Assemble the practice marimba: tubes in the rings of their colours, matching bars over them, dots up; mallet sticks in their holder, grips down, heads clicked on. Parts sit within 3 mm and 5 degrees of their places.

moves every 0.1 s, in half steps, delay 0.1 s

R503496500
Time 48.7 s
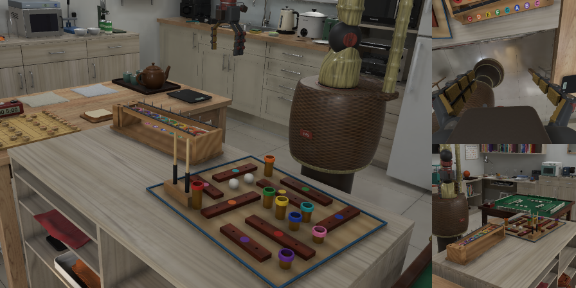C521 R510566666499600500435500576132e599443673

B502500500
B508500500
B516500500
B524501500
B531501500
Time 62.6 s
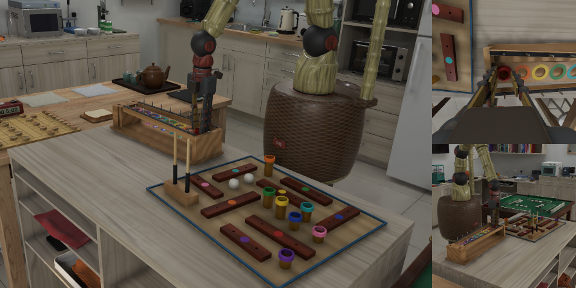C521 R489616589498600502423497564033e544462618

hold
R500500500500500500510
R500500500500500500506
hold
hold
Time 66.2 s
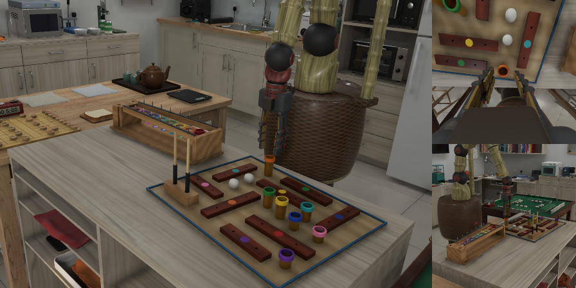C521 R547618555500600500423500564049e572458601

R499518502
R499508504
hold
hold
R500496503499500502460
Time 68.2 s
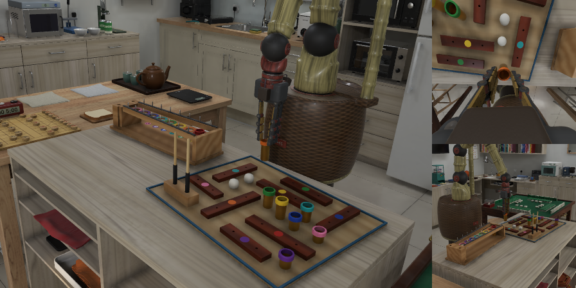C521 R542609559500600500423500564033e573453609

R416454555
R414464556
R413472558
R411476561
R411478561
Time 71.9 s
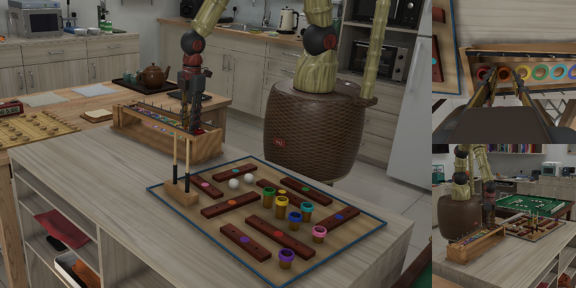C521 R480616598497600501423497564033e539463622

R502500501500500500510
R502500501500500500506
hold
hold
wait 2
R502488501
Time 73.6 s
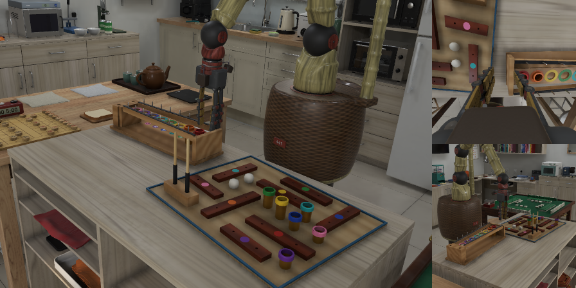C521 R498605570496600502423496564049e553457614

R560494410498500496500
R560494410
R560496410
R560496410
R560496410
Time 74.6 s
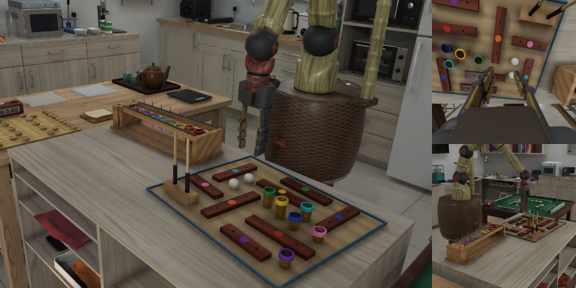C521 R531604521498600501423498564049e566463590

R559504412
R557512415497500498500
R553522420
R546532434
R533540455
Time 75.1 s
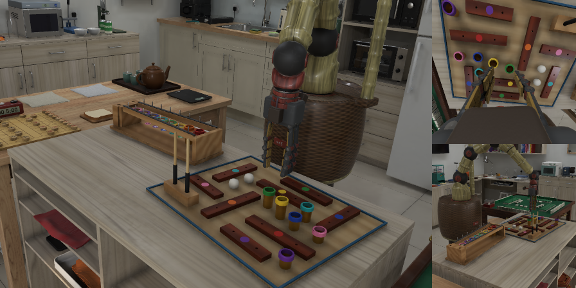C521 R546608498499600501423499564049e572471576

R519538474
R506530492
R502518501
R499506504
hold
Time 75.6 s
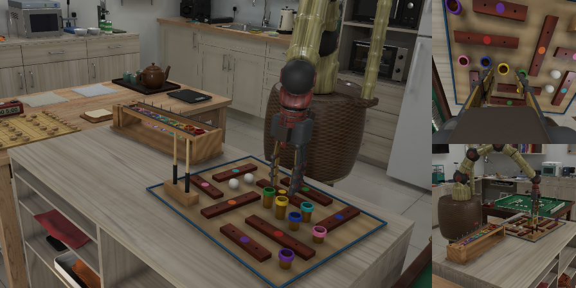C521 R550617493500600500423499564049e573478569

hold
hold
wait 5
R497506500
R496516499
R497526500
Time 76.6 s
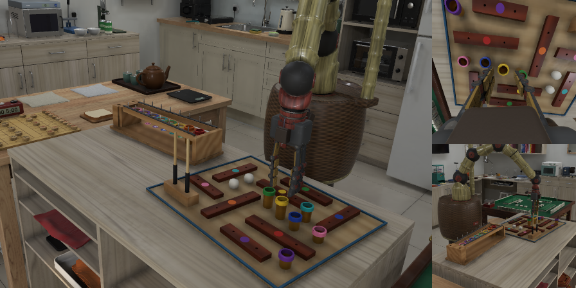C521 R549618492500600500423500564049e572479568

R499528502
R500522503498502499500
R500514503
R499506504500500500500
hold
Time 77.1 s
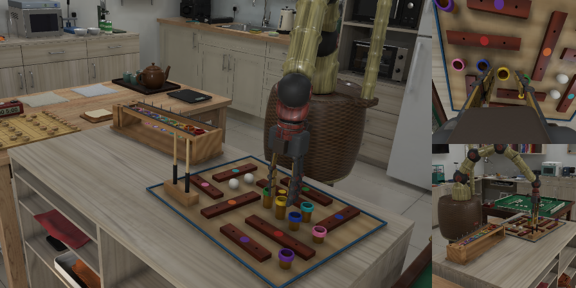C521 R549625492500600500424500565049e571483566

hold
R502494501500500500460
R500496503500500500460
R500496503500500500460
hold
R499496502498500499460
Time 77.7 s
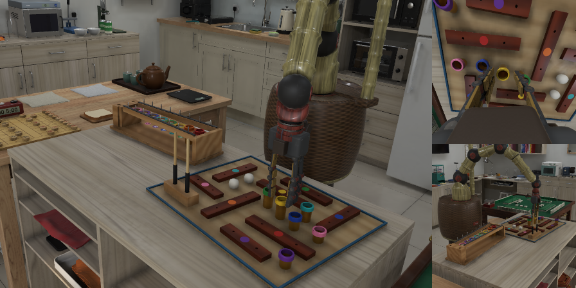C521 R549625492500600501423500564047e571483565

R500496503498500499460
R500496503
hold
hold
hold
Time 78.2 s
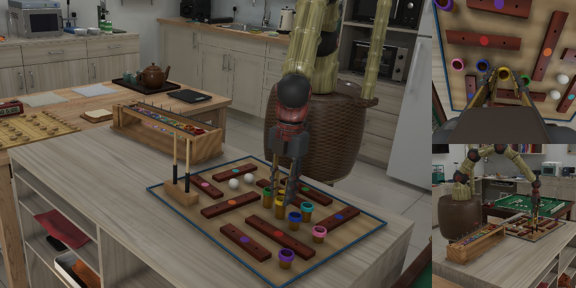C521 R549625492501600500423500564033e571483565

R500494503
R500480503
R499460504
R495432511
R489414519
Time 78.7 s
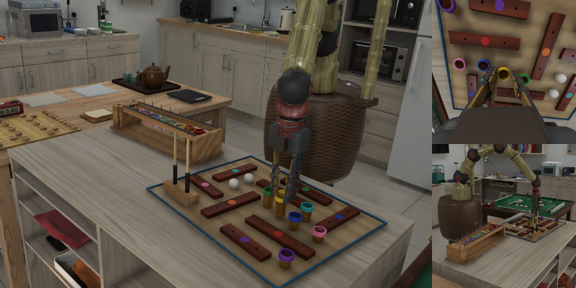C521 R549621492501600500423501564033e571481567

R477406535
R466410554502500501500
R455424571
R447440580
R442458589
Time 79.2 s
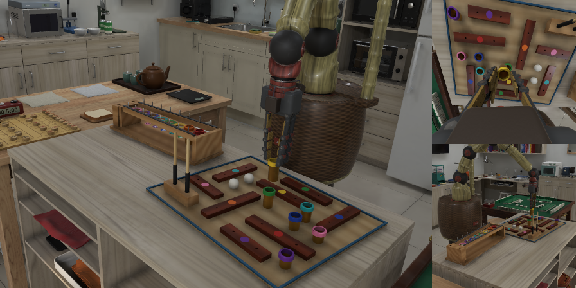C521 R542600503500600499423500564033e571466581

R440468592
R438478596
R438484596
R436490597
R435490596
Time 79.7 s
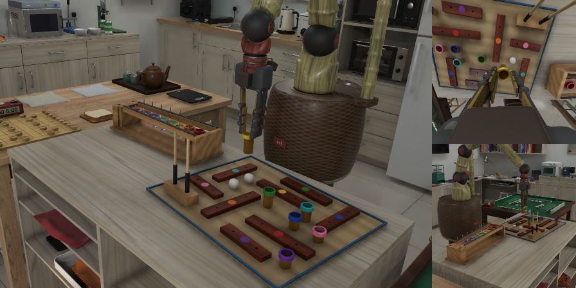C521 R525592526500600499423501564033e567457597

R436492597
R438492596
R436492597
R435490596
R436490597
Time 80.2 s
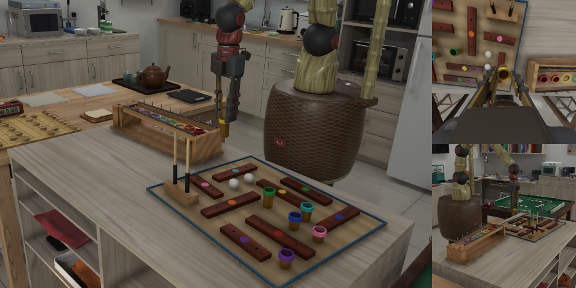C521 R508590551500600500423500564033e562453610

R436490597
R436492597
R435494596500500503500
R435494596
R436498597
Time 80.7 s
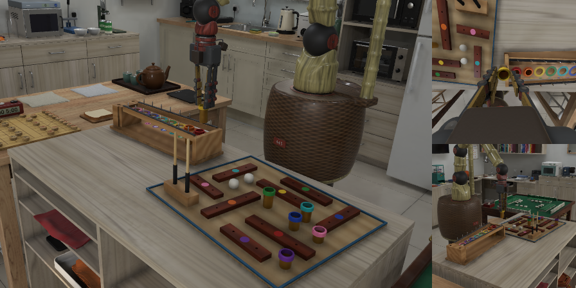C521 R491589576500600499423500564033e557452621

R436504594
R437512593
R444524583
R454534570
R471542546
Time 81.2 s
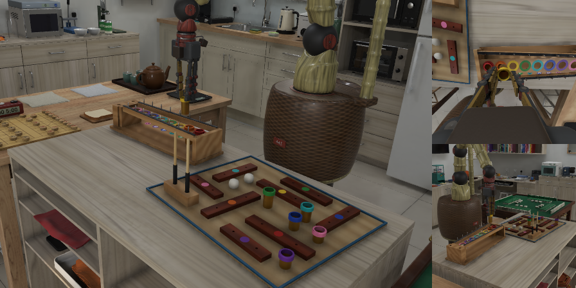C521 R474591600499600499423500564033e549454629

R485542524
R497534508
R502520501
R503508500
hold
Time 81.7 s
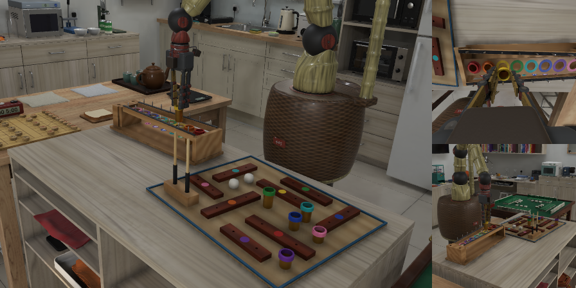C521 R470601606499600500423499564033e542458630

hold
hold
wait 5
R506496499
hold
R504498498
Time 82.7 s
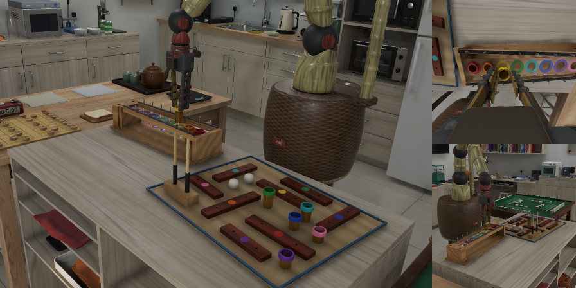C521 R470601606499600500423499564033e542459630

hold
hold
R504504501
R506512499502500501500
R506518499
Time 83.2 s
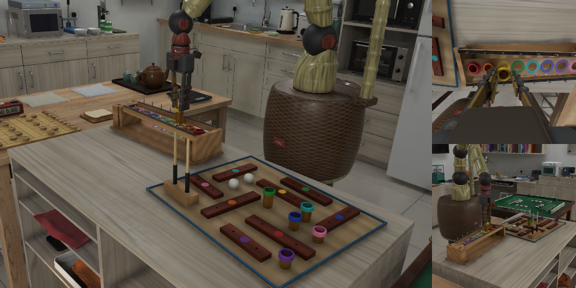C521 R470603606499600500423499564033e541459630

R503520500
R502528501
R503536502
R502540501
R503538500
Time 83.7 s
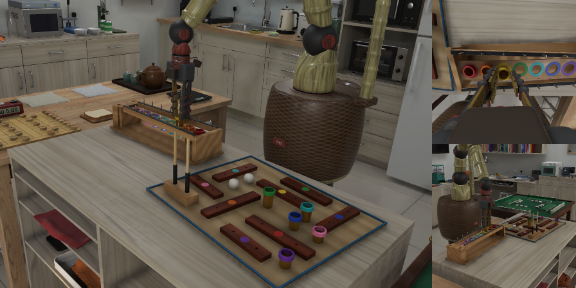C521 R470611606499600501423498564033e537462628

R503528500
R503516500
R502502501500500503500
hold
hold
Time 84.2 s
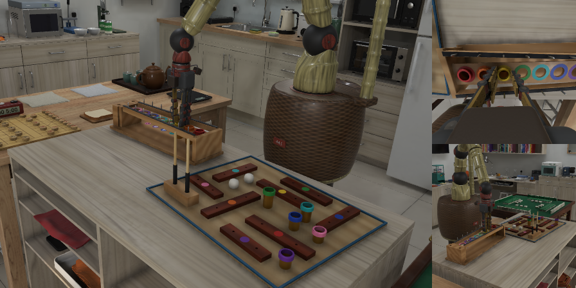C521 R470616606497600501423497564033e534466627

R502500501500500500510
R503500500500500500506
hold
hold
hold
hold
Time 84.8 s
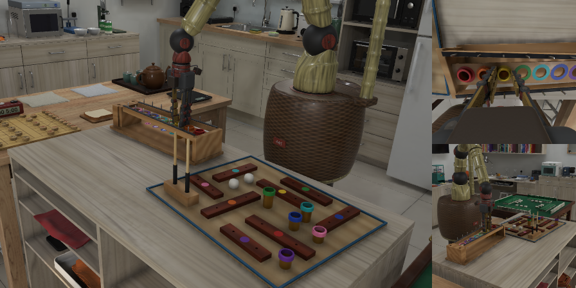C521 R470617606498600501423498564038e534466627

R502492501
R502482501
R504468498
R513452485
R526444467500500500510
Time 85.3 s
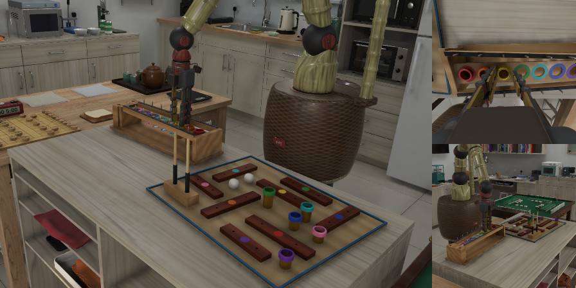C521 R470614606498600501423498564039e536464627

R543450445
R554464426
R562480414
R562488412
R564496413
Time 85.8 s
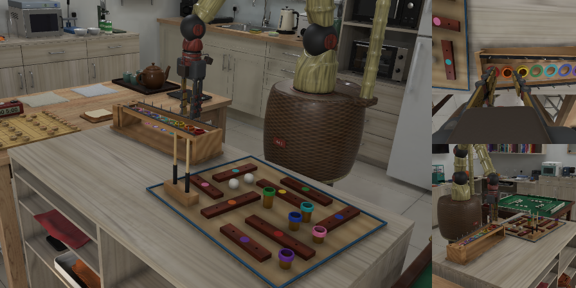C521 R482604590497600501423497564041e547458622

R562500414
R562502414497500498500
R562504414
R562504414
R562504414
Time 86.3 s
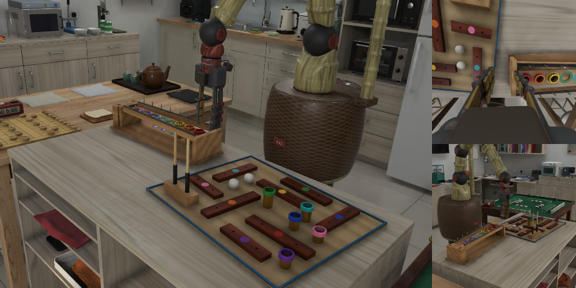C521 R498604567498600501423498564049e554458612

R562506414
R561506413
R561504413
R561504416
R561506416498500496500
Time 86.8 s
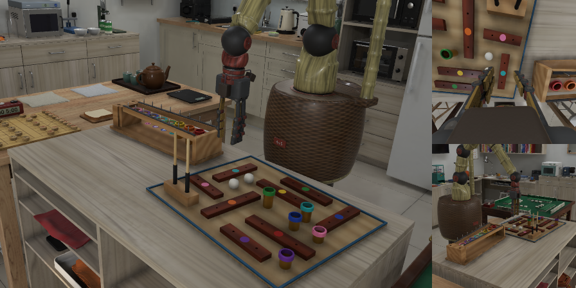C521 R515606543498600501423498564049e560460600

R560506415
R560510415
R561512416
R559516419
R554518426
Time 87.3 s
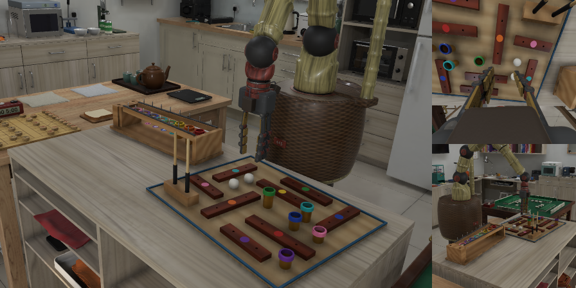C521 R532609520499600501423499564049e566466587

R542526442
R531528458
R515528479
R508522493
R502512501
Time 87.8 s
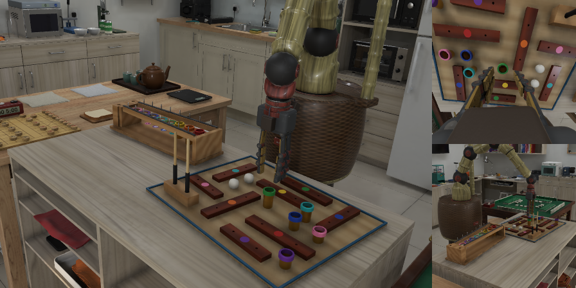C521 R542616506500600501423499564049e569473576

hold
R499496504
hold
hold
hold
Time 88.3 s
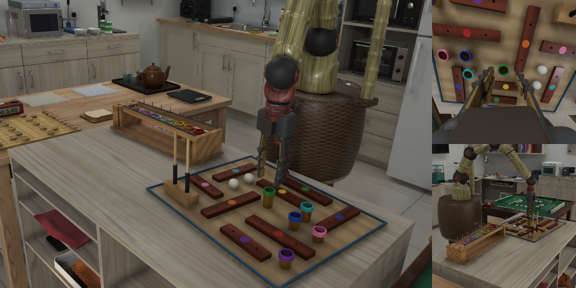C521 R542618506500600500423500564049e569474575

hold
hold
R499496504
hold
R499496504
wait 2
R499506502
R499518502
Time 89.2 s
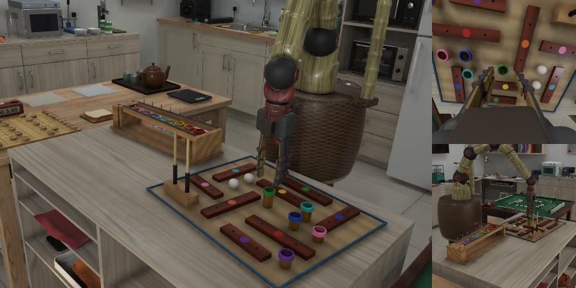C521 R542618506500600500423500564049e568474576

R500528503
R500530503
R500524503
R500516503
R500506503
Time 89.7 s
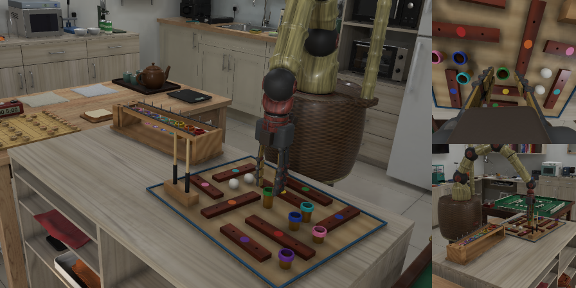C521 R542625506500600500423500564049e567478573

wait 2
R500496503500500500460
R500496503500500500460
R500496503497500500460
hold
R499496504500500500500
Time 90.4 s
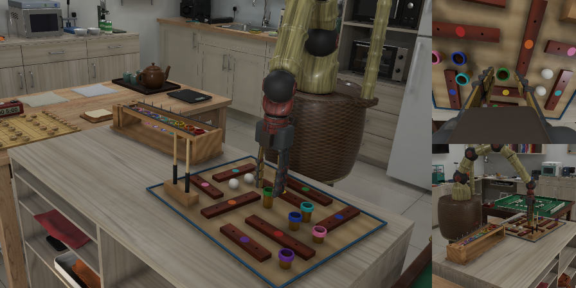C521 R542626506500600499423500564049e567479572

R500496503501500498460
R500498503500500500460
R500496503500500500466
hold
hold
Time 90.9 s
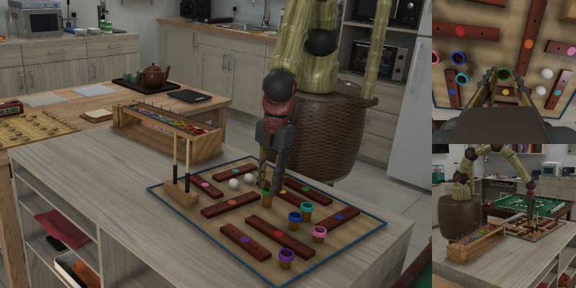C521 R542626506500600500423500564033e567479572

hold
hold
R500490503
R500476503
R492456511
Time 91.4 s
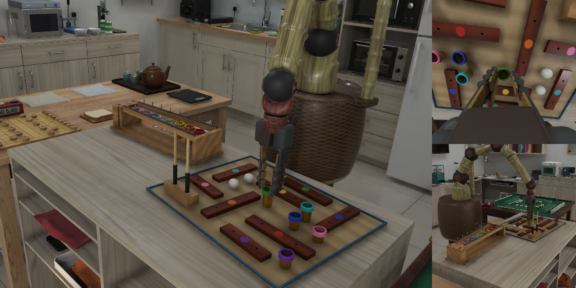C521 R542625506500600500423500564033e567479572

R482438529
R466430550
R453436567
R443448578
R441458581502500501500
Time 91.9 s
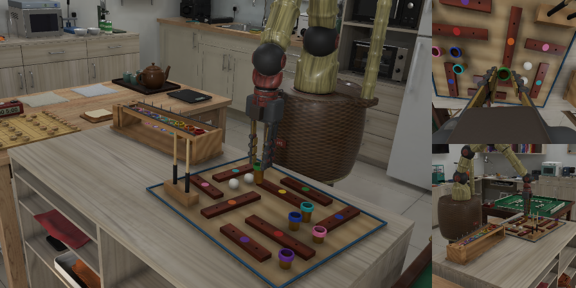C521 R534610517500600499423501564033e566468583

R439464584
R439470587
R439472587
R438474588
R438474588
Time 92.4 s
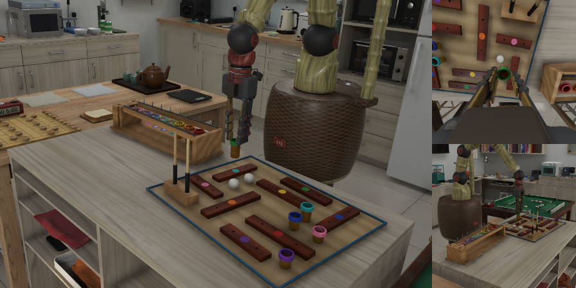C521 R517602539500600499423501564033e562460599

R438476588
R438476588
R438476588
R436476587
R436474587
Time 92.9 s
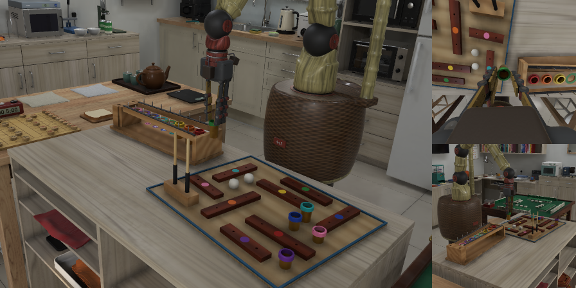C521 R500596562500600499423500564033e558455612

R436474587
R436474587502500504500
R436476587
R438478588
R435480589
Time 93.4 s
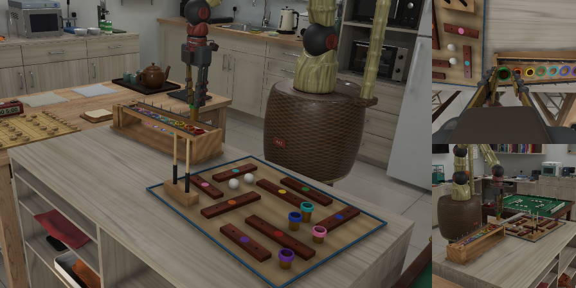C521 R483590584498600499423499564033e554453623

R435484589
R436494587
R438506586
R443522578
R454538563
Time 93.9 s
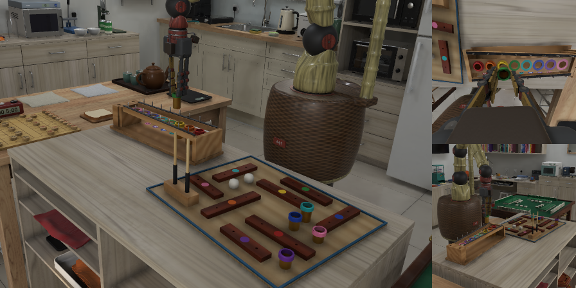C521 R466589607499600500423499564033e547454631

R472550542
R487548521
R496538505
R502526501
R503512500
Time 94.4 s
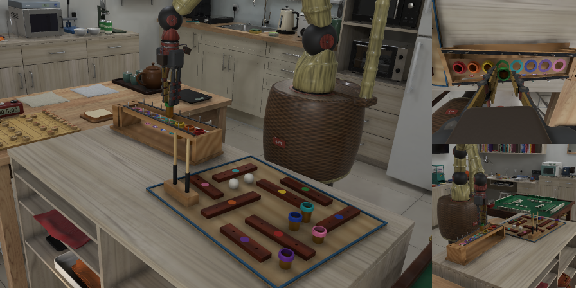C521 R460601615498600500423498564033e537461633

hold
hold
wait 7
R506498499
hold
R504496498
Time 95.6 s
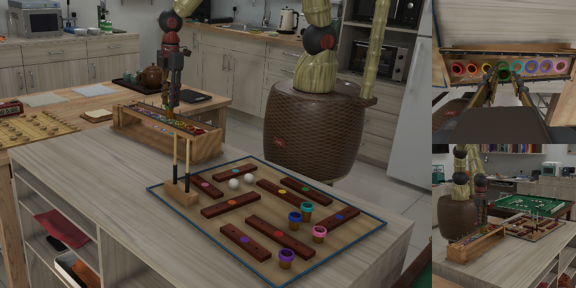C521 R460602615498600500423498564033e536462633

hold
hold
R506504499
R507514498
R507518498
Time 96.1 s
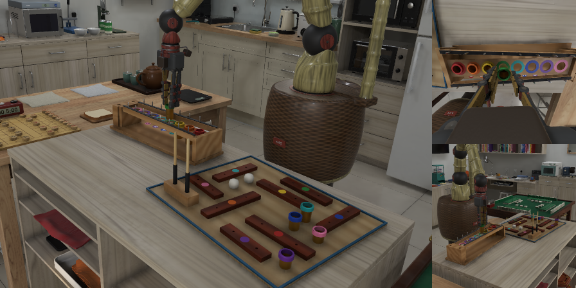C521 R461603614498600500423498564033e536462633

R503518500
R503522500
R503530500
R503536500
R503536500
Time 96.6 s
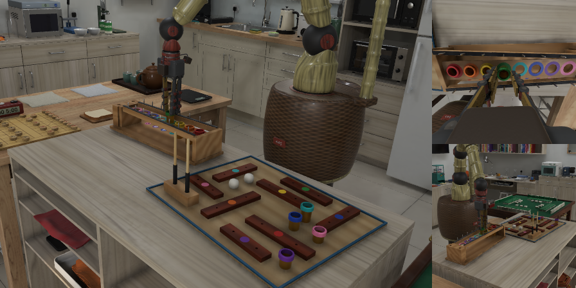C521 R461610614498600500423498564033e533465632

R503524500
R503512500
R503504500
hold
hold
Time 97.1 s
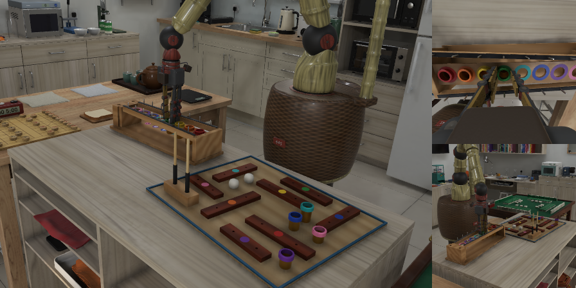C521 R461616614498600500423498564033e529468631

R503498500498500499510
R503498500500500500506
R503498500500500500500
hold
hold
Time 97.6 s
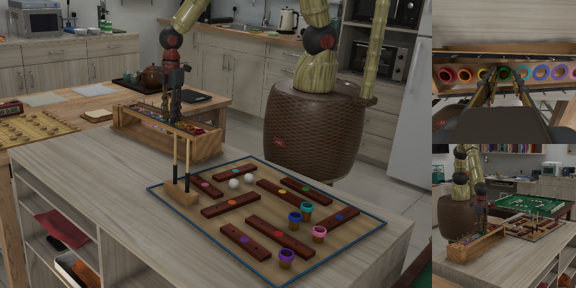C521 R461616614499600500423499564037e529469631

hold
R503488500
R503476500
R510458493
R524444478
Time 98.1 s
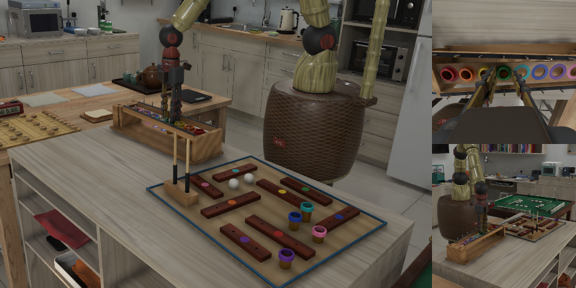C521 R461614614498600500423499564039e530468631

R539444454500500500510
R556458434
R568474421
R572484419
R573492417
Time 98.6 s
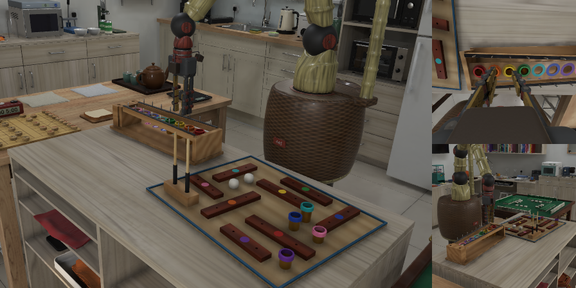C521 R474603598498600500423498564039e542460627

R573498417
R573502417
R570502417
R570504417
R571504416
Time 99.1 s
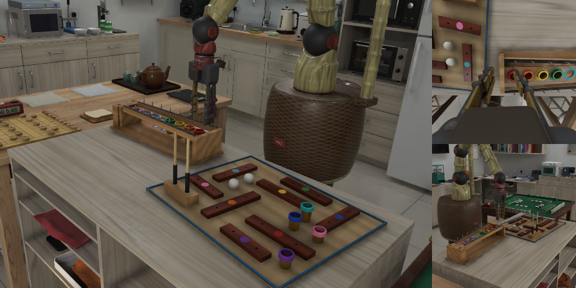C521 R493604576498600501423498564049e551457618

R573506417
R572504419
R572506419
R570504417
R570504417
